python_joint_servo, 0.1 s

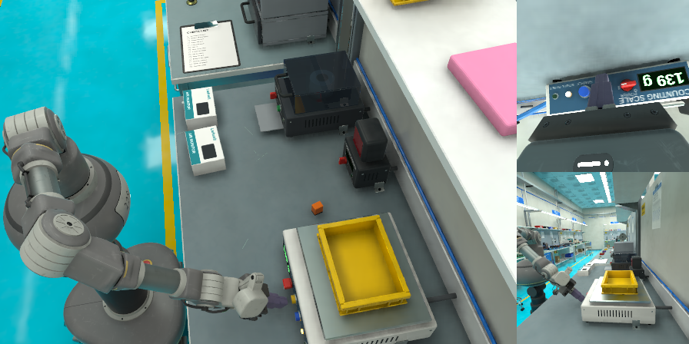R joints 77 77 43 92 -51 -4 -21, 540 -370 40, 73 1 -68, -1 100 0, 0. Torso joints 192. Camera 465 -820 1141, 6 62 -78, 99 -16 -5
arm.servo_j([1.344, 1.353, 0.743, 1.608, -0.886, -0.070, -0.374])
arm.gripper.move(0.000)
torso.move(0.192)

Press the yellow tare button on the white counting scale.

arm.servo_j([1.340, 1.351, 0.740, 1.607, -0.883, -0.073, -0.372])
